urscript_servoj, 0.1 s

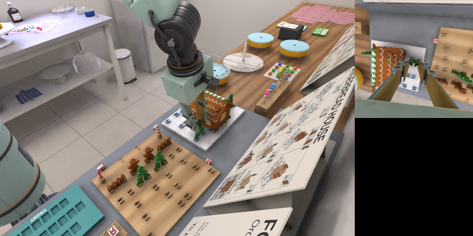R joints 49 37 107 20 29 24, 593 -556 993, 22 0 -98, -98 -2 -22, 31. Torso joints 160. Base. Camera 178 -880 1494, 52 53 -67, 67 -74 -6
servoj([0.8487, 0.6495, 1.8645, 0.3427, 0.5090, 0.4150])
rq_move(210)
set_torso([0.160])
set_base([0.000, 0.000, 0.0000])

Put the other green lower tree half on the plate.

servoj([0.8502, 0.6547, 1.8682, 0.3492, 0.5004, 0.4061])
rq_move(213)
set_base([0.000, 0.000, 0.0002])
